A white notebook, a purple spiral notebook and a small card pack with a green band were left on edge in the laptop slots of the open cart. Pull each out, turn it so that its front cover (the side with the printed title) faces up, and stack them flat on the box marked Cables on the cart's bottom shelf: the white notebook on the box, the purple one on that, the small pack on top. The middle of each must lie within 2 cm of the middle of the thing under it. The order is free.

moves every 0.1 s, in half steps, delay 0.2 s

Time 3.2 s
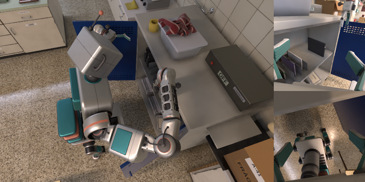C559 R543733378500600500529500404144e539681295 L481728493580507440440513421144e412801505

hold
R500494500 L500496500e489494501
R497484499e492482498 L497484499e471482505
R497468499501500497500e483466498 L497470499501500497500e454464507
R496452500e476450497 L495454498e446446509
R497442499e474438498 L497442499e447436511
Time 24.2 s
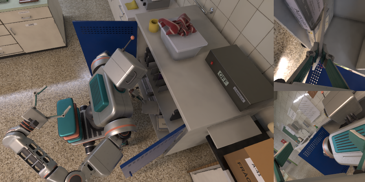C559 R404691359556496583571554455144e431730262 L537909462576538448531407478007e445822535

L594514434497504495500
L594514434497502495500
L594514434497502495500
L591516434497504495500
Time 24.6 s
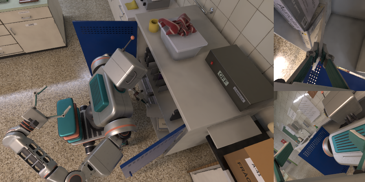C559 R404691359556496583571554455144e431730262 L551911452576535445528406480007e458828526

L594514434497504495500
L594514434495504496500
L592514435495502496500
L581520444497502495500
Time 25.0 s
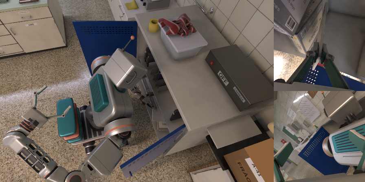C559 R404691359556496583571554455144e431730262 L567913441576531443525405481007e474832513

L562526455
L541528471
L526526481500500500535
L515520490
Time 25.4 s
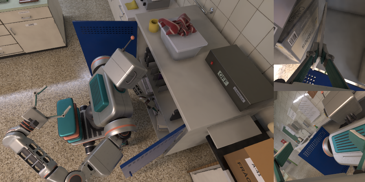C559 R404691359556496583571554455144e431730262 L580917431576528441522404483007e485834497

hold
hold
hold
hold
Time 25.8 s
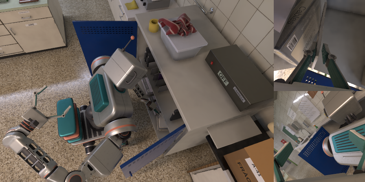C559 R404691359556496583571554455144e431730262 L582920430576528441522404483042e487834492

hold
hold
L503512501509500513507
L503522501518500524515
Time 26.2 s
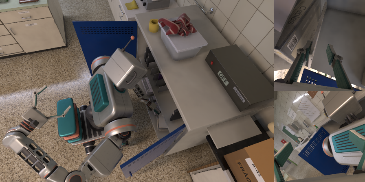C559 R404691359556496583571554455144e431730262 L582920430576528441522404483042e487834492

L505526497526500534500
L502528495529500536519
L502520495529500536500
L501512493527502537504e470522496
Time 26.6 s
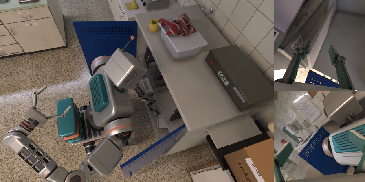C559 R404691359556496583571554455144e431730262 L583924430570547446537411472061e489832496

L496506497526502536500e465528485
L490506508525502532500
L480504522519500522500
L465502533
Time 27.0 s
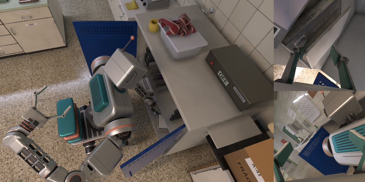C559 R404691359556497583571554455144e431730262 L583925429558567454553426458065e484835495

L448498542
L435492552500498500495
L420482562497500499500
L409474571496500497492
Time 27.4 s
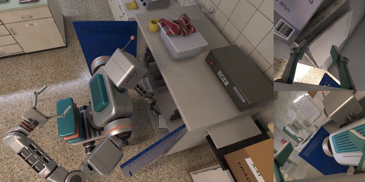C559 R404691359556496583571554455144e431730262 L576925435555572458557431455065e477836502

L403468576
L398468577496500497497e399474590
L398466577495500496500e402464588
L398468577495500496497e405454584
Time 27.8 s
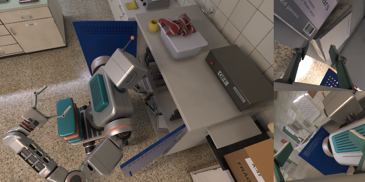C559 R404691359555496583571554455144e431730262 L558919450556571457556430456054e460835516

L398466577495500496500
L398466577495502496496
L398466577
L404470574496500497500
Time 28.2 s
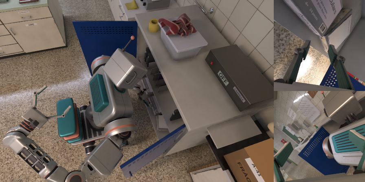C559 R404691359555496583571554455144e431730262 L541914463557569455554427457047e444827530

L432478551496500497500
L464490526
L490496508
hold
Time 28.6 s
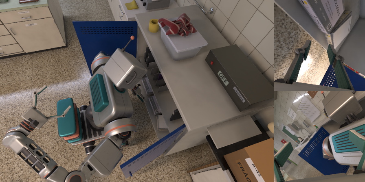C559 R404691359556496583571554455144e431730262 L530910471558567454553426459047e434818538

hold
hold
R497498499 L503496501
R492492498501500497500e493496495 L508482502502500499500e490496490
R487480498e484486488 L514462504503500496500e477488479
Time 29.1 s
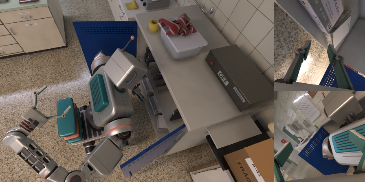C559 R404691359556496583571554455144e431730262 L530910471558567454553426459047e434817538

R485466494502500495500e476474481 L515442503e467478470
R485450494e475462480 L512432505501500497500e463470466
R492438498501500497500e475452480 L507428501501500497500e461466467
R496438500e475450480 L503434501e467464470
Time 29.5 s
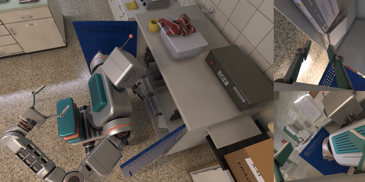C559 R402687359555494583573552455144e427727260 L532903472560566455551425458047e430814535

R497444499e477452479 L500440500e476460472
R499446498e478454476 L498446501e482458476
R502448499e478452476 L497448499e485458476
R503446501e479450478 L497450499e485456476
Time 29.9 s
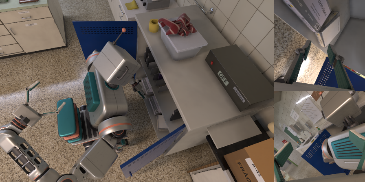C559 R401677358555494583573552455144e423718257 L533891472560566455551425458047e425807530

R505442502e479448478 L495452498e485456476
R505442502e479446479 L495452498499500503500e487456477
R507442501499500503500e481446478 L492454498e487456477
R508442502e482444480 L492456498499500503500e487456477
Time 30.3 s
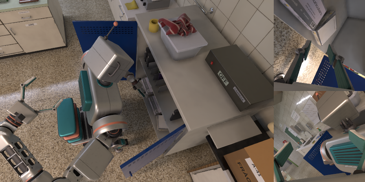C559 R401668359555494583573552455144e419710253 L533882472560566455551425458047e422800526

R511444503499500503500e485444481 L490462494499500503500e488458475
R512452505499500503500e487446480 L489470497500500504500e489462472
R514466504e492456482 L486484496e492472473
R513480502499500503500 L489496497499500503500e493488479
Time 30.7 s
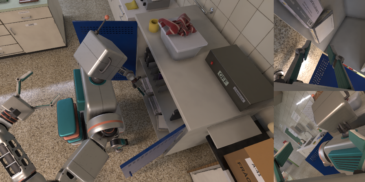C559 R402657359555495583572553455144e416700250 L531874472559567455552425458047e420793522

L493504499499500503500
hold
hold
hold
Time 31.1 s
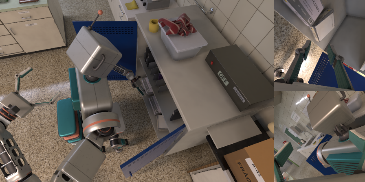C559 R404655359555497583571554455144e416696248 L529875471558567454553426458047e419791519

hold
L486494512503500489500
R500500500 L471486523505500479500
L457478533510498469500
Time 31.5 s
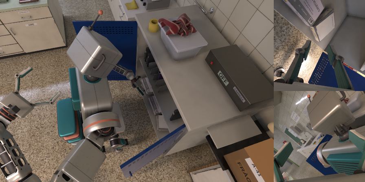C559 R404655359555496583571554455144e416697248 L530874472559567455552426458047e418791519

L455468534514498463500
L457462533518496458500
L461456528522494458497
L467450523526490460500
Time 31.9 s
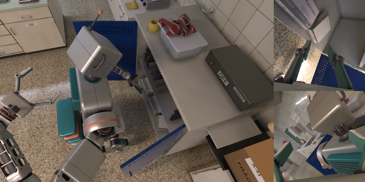C559 R404655359555496583571553455144e416697248 L522870477571557460537420453047e406788521

L475444516528488464496e442480502
L486442508527488469500e473470522
L494444501525488475500e494470531
L499446498523488480500e498478522
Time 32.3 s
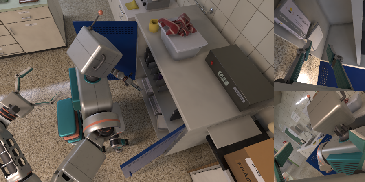C559 R404655359555496583571553455144e416697248 L517861481584546472523422442043e395785522

R500500500 L506436494527486483500
L514422492532486484500
L524410489540484489500
L531402490543484495497
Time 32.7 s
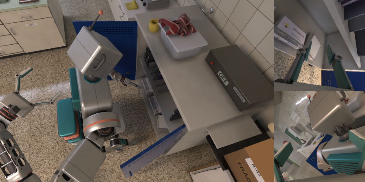C559 R404655359555496583571553455144e416697248 L517852480590540483520428434043e395781525

L540396489544486501500
L545392491544488505500
L553388496544492510500
L556388499543494515500
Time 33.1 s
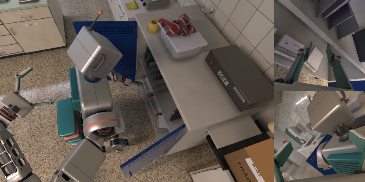C559 R404655359555496583571553455144e416697248 L523835478592539501524445420040e401782527

L560386506541498521500
L561386507540500526500
L561388515539504529500
L560390517535506531500
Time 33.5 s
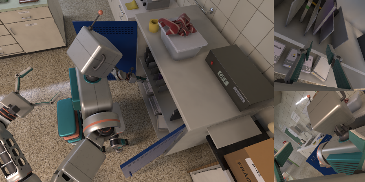C559 R404655359555496583571553455144e416697248 L532816479588545515531469410040e416784526

L555402520530508529500
L545416519525508525500
L528446514516506516500
hold
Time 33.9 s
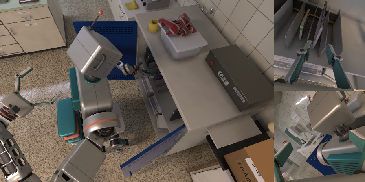C559 R404655359555496583571553455144e416697248 L542798481580555522531493405040e435784525

L504492503502500504500
hold
hold
L500500500500500500500
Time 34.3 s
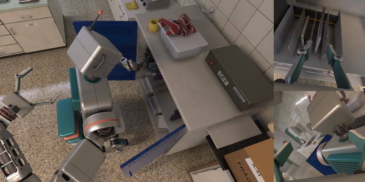C559 R404655359555496583571553455144e416697248 L545793483577559523529500404040e439783525

L509506504
L528520510
L550536516
L568550520
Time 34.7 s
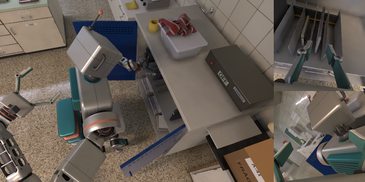C559 R404655359555496583571553455144e416697248 L546793483577559523529500404040e440783525

L573556521
L573554521
L566550521
L561544519
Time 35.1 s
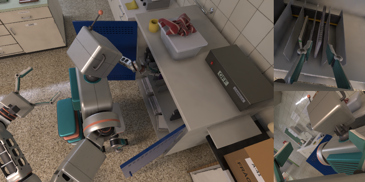C559 R404655359555496583571553455144e416697248 L558803487577559524529500404040e444783523

L552540515
L543534513
L531524510
L519514506
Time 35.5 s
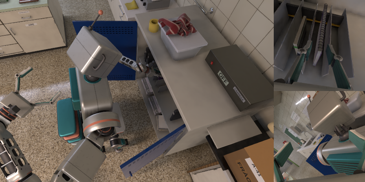C559 R404655359555496583571553455144e416697248 L568810490577559524529500404040e448782522

hold
hold
L500500500500500500460
hold
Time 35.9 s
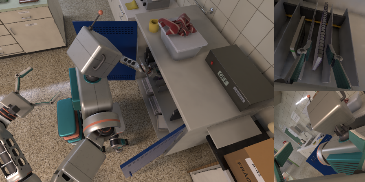C559 R404655359555496583571553455144e416697248 L570812490577559523529500404040e450782521

hold
hold
hold
hold
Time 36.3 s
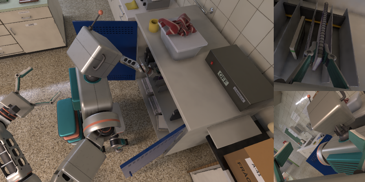C559 R404655359555496583571553455144e416697248 L570812490577559523529500404012e450782521

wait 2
L489492497501500497500
L478482494502500495500
L457466489503500489500
L442452482506500481500
L423444476508500473500
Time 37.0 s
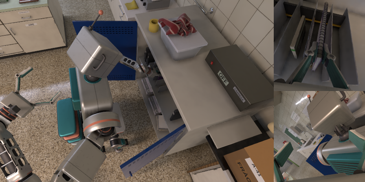C559 R404655359555496583571553455144e416697248 L568810490578558524529500404012e447783522

L412442473511500466500
L404440471511500462500
L401440470512500459500
L401440470512500459500
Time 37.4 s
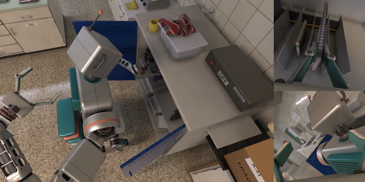C559 R404655359555496583571553455144e416697248 L555801486586544526529500404012e434785524

L403440469513500461500
L413446470510500465500
L427454476509500470500
L454472487506500481500
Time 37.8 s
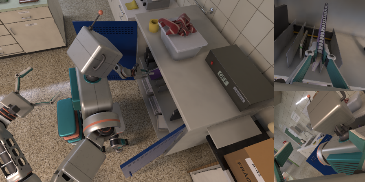C559 R404655359555496583571553455144e416697248 L538791481593522528529500404012e420786525

L477486495
L495496498503500496500
L500498500
hold
